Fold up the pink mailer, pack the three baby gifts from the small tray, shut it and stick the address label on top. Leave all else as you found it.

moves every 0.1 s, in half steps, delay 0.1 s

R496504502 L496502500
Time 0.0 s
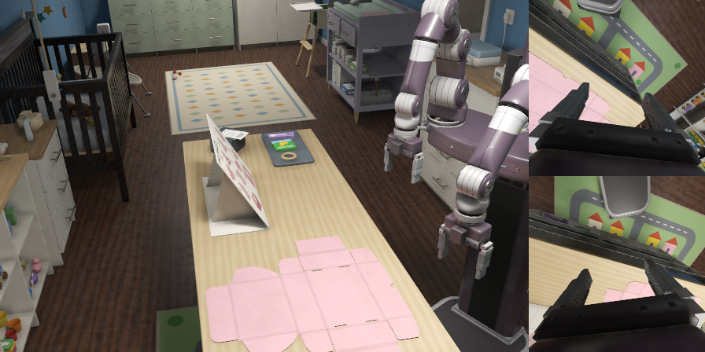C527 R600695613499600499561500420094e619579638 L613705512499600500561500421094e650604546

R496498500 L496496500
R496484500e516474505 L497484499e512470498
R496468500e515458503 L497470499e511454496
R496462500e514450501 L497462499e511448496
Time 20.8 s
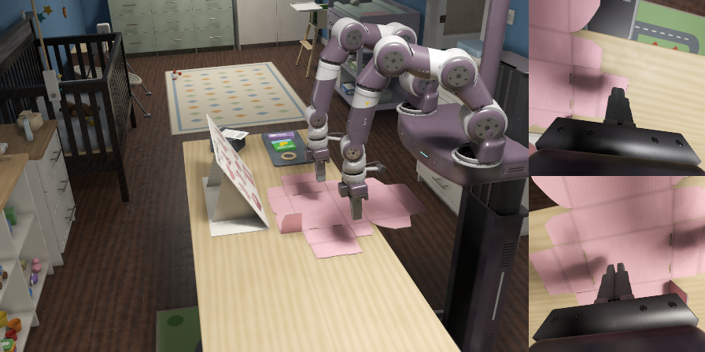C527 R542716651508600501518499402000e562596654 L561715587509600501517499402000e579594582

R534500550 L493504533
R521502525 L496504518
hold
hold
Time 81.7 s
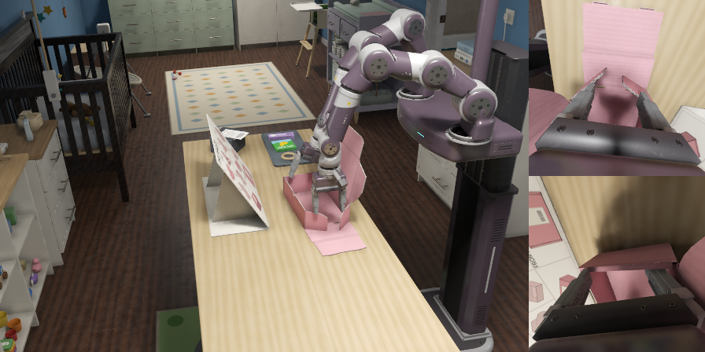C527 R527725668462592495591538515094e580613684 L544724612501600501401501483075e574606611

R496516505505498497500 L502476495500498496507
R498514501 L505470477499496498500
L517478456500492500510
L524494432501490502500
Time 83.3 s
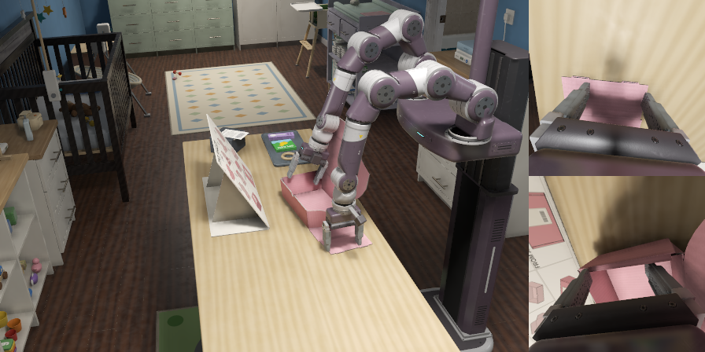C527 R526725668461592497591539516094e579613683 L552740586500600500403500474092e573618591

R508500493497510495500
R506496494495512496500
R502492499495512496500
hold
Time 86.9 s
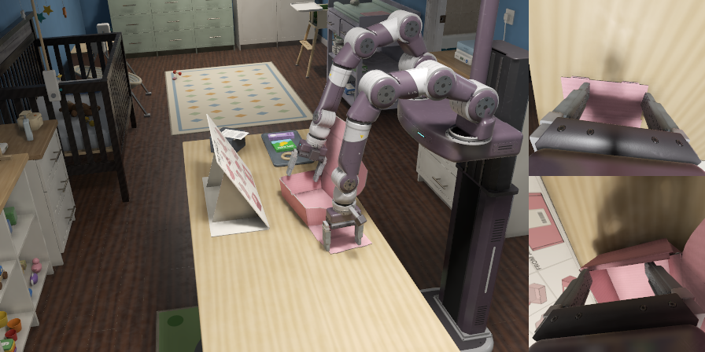C527 R525724670465593492592536515094e576610685 L551740586500600501403500474092e573618591

hold
hold
hold
hold
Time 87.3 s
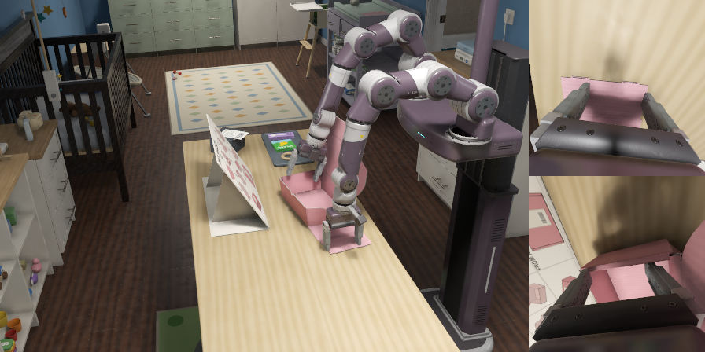C527 R525724670465593492592536515094e576610685 L551740586500600501403500474092e573618591

hold
hold
hold
hold
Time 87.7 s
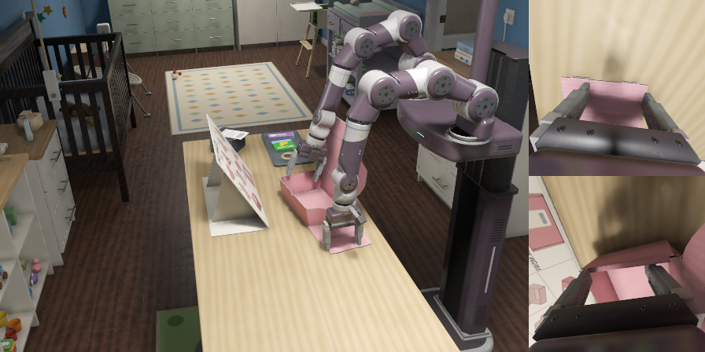C527 R525724670465593492592536516094e576611685 L551740586500600500403500474092e573618591

hold
hold
R496498505
R496494505
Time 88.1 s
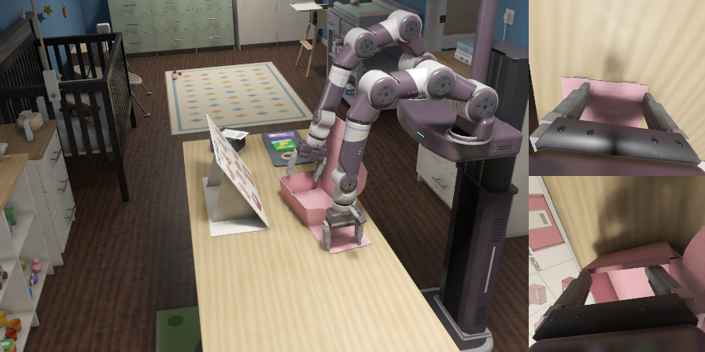C527 R525724671465593493592536516094e576611685 L551740586500600500403500474092e573618591

hold
R498498505
hold
hold
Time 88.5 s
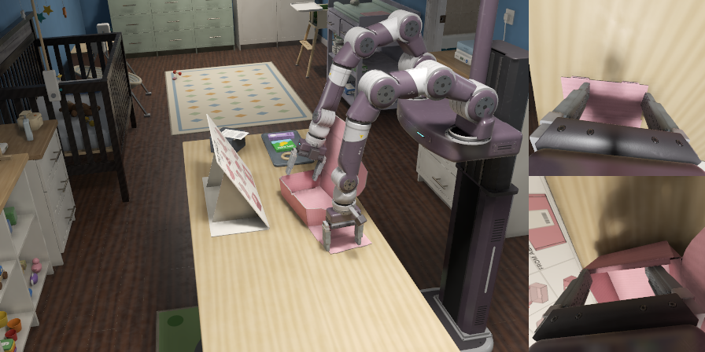C527 R525723670464593493592536516094e576610685 L551740586500600500403500474092e573618591

R499510507
R499516507
R499520507505496502500
R499522507
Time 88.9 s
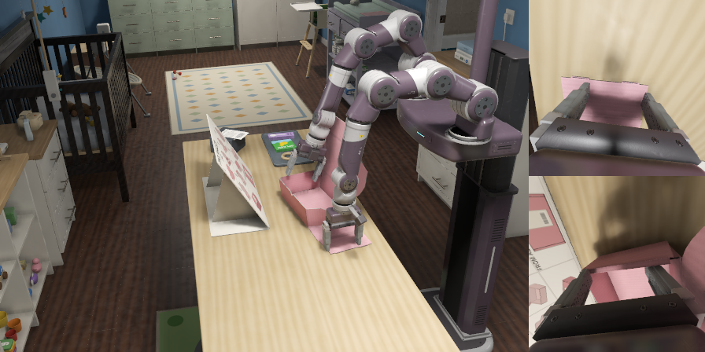C527 R525724670464593492592536516094e576611685 L551740586500600500403500474092e573618591

R498528508505494502500
R496532509
hold
R499530510
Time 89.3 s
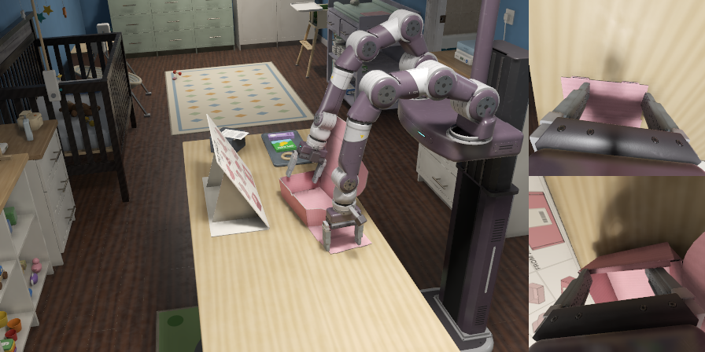C527 R525725670463592493591538517094e577613686 L551740586499600501403500474092e573619591

hold
hold
hold
hold
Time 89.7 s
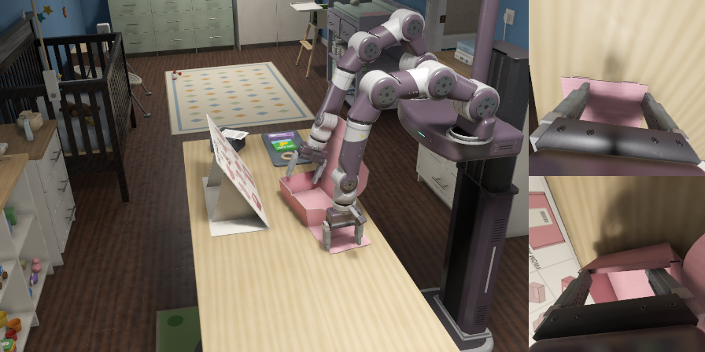C527 R525726670461592492590539517094e579614686 L551740586499600501404500474092e573619591

R497518511
R498506513 L503522496
R496500514506494494500
R497498515 L503524496
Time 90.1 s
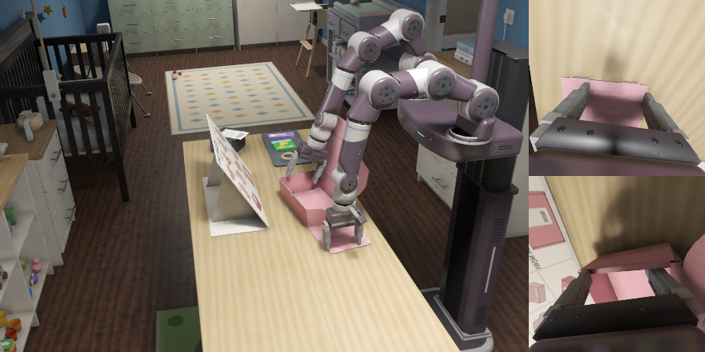C527 R525725670462592492590539518094e579614686 L551740586500600501404500474092e573619591

hold
R501502515510496497500
hold
hold
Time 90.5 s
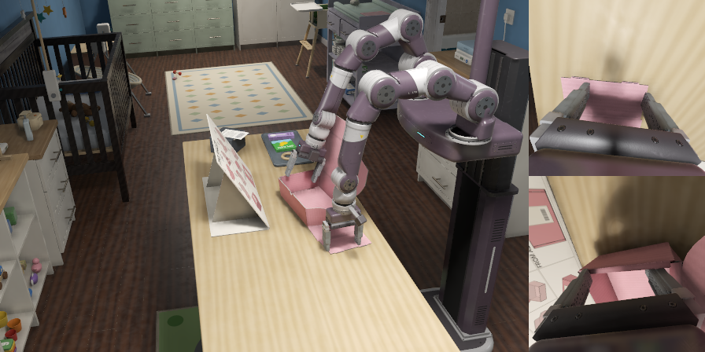C527 R524724670463592491590538519094e578612686 L551740586500600501404500473092e573619591

R502514517
R502522517
R501526515
R501532515
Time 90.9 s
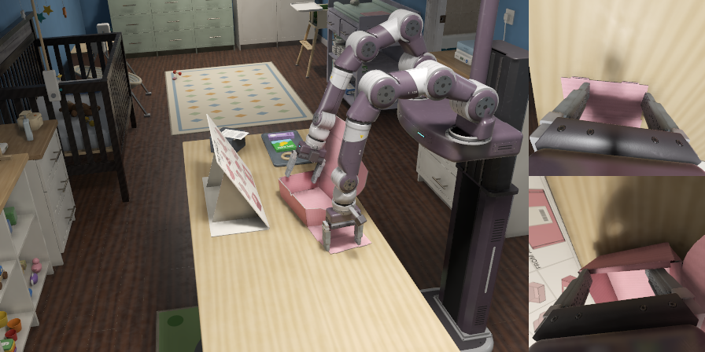C527 R524725670463592491591538518094e578613686 L551740586500600501404500473092e573619591

hold
R501532515
hold
hold
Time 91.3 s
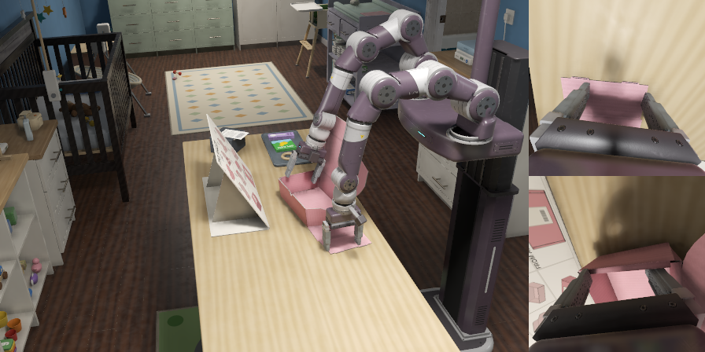C527 R524725670462592492590539518094e577614686 L551740586499600501404500473092e573619591

hold
R504532511
R505532509 L503520496
R506532506 L503506496
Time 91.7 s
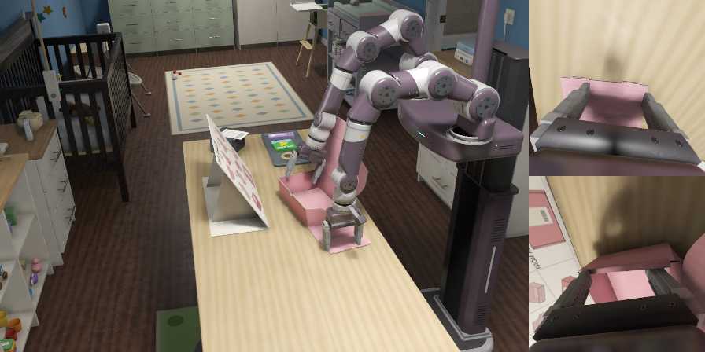C527 R524726670462592492590539518094e577614686 L551740586499600501404500473092e573619591

R505532504 L504484498
L502446512499498498500
R506530506 L498416533499494498496
L492418557499492498500
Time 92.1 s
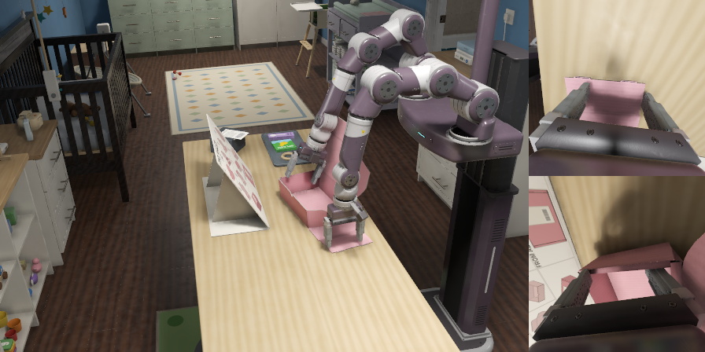C527 R524726670460592493589540520094e579615686 L552734587500600501404500473092e574613592

L486432574499492498496
L482452588499494498500
L481472595502494499500
L480492584502496499500
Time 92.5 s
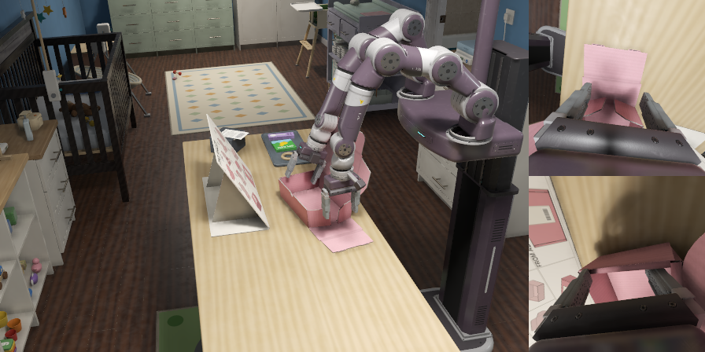C527 R524726670460591493589541520094e580615686 L551718602500600499405500468087e578599604

L482508562
L489510534
L493506513
hold
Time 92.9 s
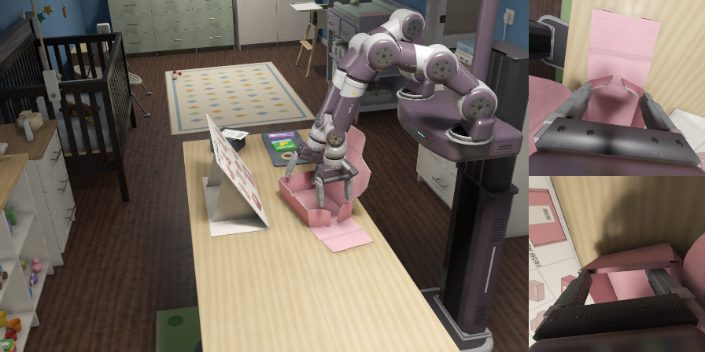C527 R524726670460591493589541521094e580615686 L548717615500600499406500466087e578599614

hold
hold
hold
L496506500
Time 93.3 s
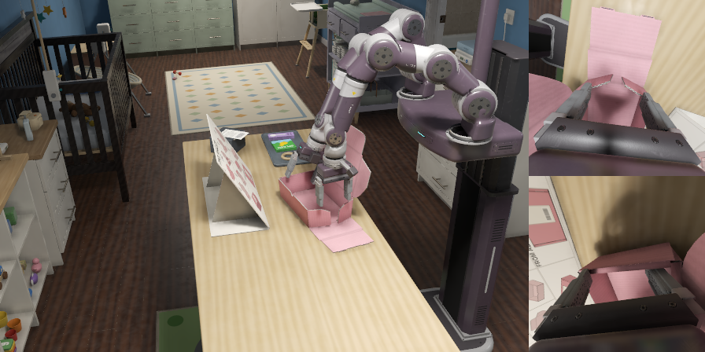C527 R524726670460591493589541521094e580615686 L548718616500600500406500466087e578599614

L494508501
L494506501
hold
hold
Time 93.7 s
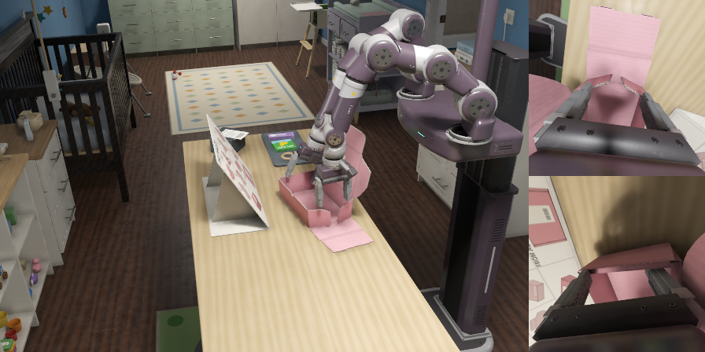C527 R524726670460591493589541521094e580615686 L547718616500600500406500466087e577600614

hold
hold
hold
hold
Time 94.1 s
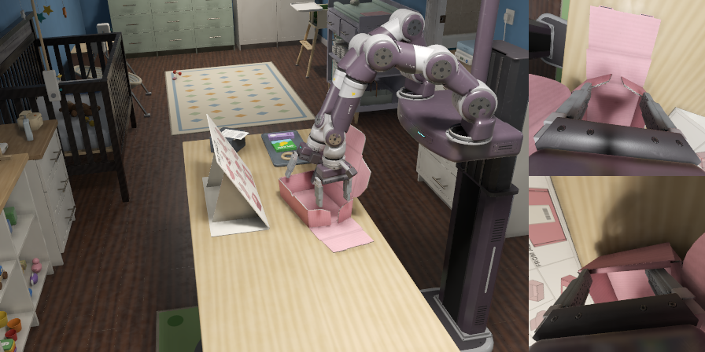C527 R524726670460591493589541521094e580615686 L547718616500600500406500466087e577600614

hold
hold
hold
L496516502500496500500
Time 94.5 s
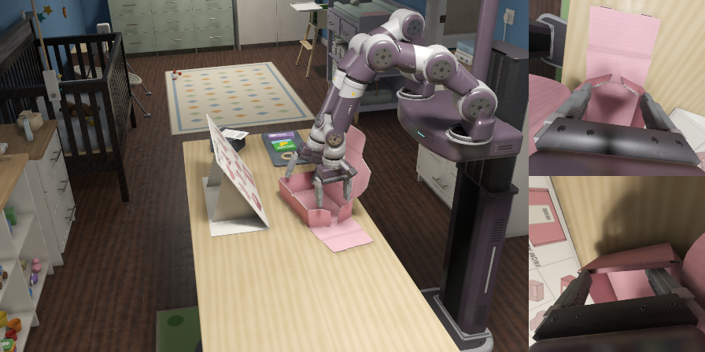C527 R524726670460591493589541521094e580615686 L547718616500600500406500466087e577600614

L499526503
L499526503500498500500
L498522501
L498516501
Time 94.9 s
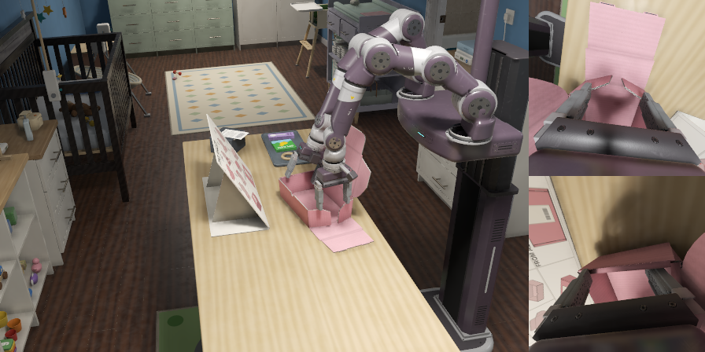C527 R524726670460591493589541521094e580615686 L547722616500600500407500464087e576603614

R507528508 L498514501500500500494
R505528509 L498516501
L498516501499500498495
R505528509 L498520501
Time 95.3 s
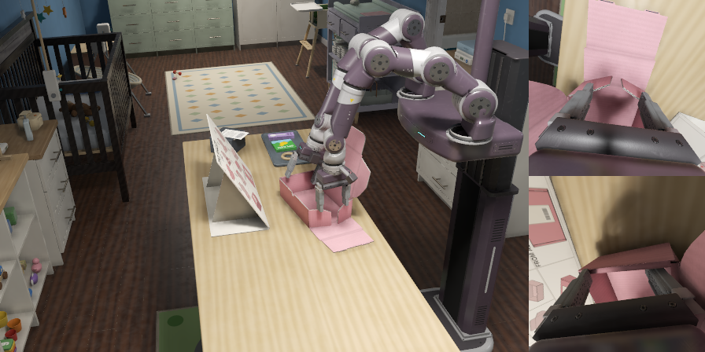C527 R524726670460591493589541521094e579616686 L547723616500600500407500464081e575604614

L498520501
hold
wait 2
R505532509504500491500 L497522499
R506536511507502492500
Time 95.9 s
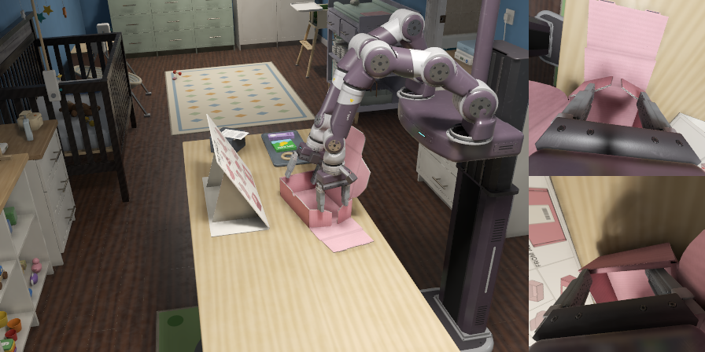C527 R524726670460591493589540521094e579616686 L547723616501600500407501464076e575604614

R506538511
R506540511507502492500
hold
R506540511
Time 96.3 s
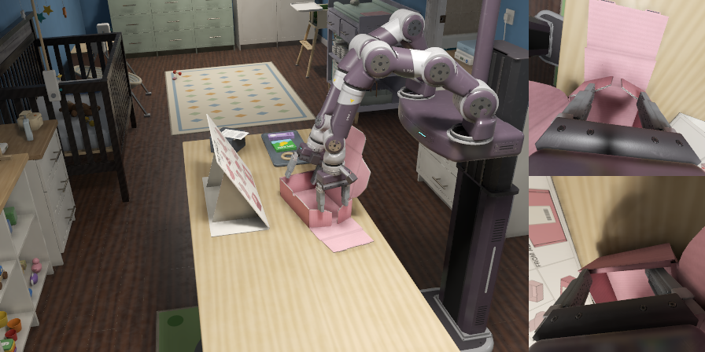C527 R524726670459591495589541521094e579616685 L547723616501600500407501464076e575605614

hold
hold
R506544511506502490500
R506546511509504491500
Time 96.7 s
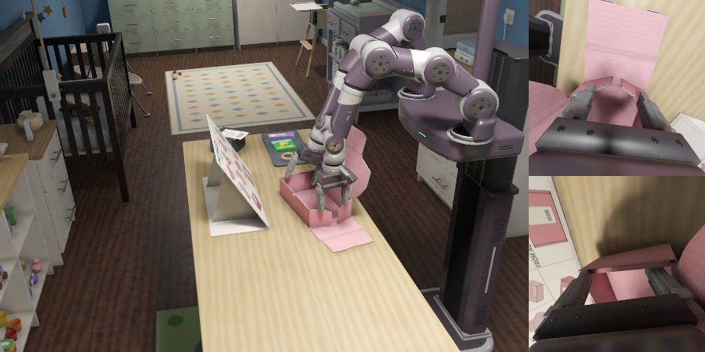C527 R524727670459591496589541521094e579616685 L547723616501600500407501464076e575605614

R506546511
hold
hold
hold
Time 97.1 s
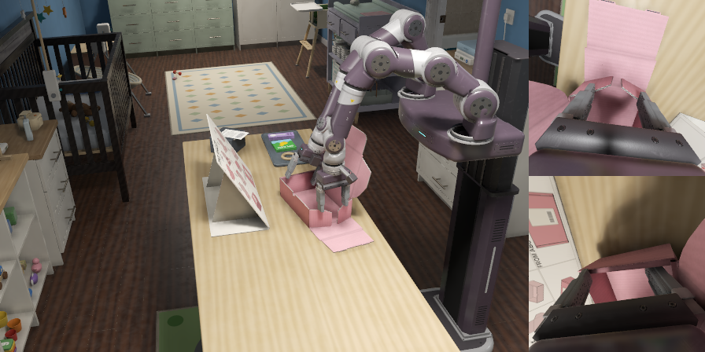C527 R524727670457590499588542521094e580617684 L547723616501600500407501464076e575605614

hold
R504526503499508485500
R501508497495516482500
R501498493494522481500
R502492492495526482500
